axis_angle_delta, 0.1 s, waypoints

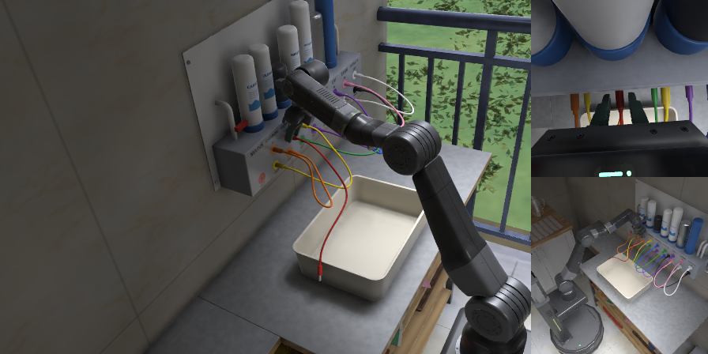R 730 -200 1189, 39 0 -92, 0 -100 0, 28. Base. Camera -32 890 1992, 52 -63 -58, -82 -55 -13

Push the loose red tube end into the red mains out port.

position: -2.0 0.9 4.0; rotation: 0.18 -0.93 -0.31 0.5
base: 0.0 0.0 0.0
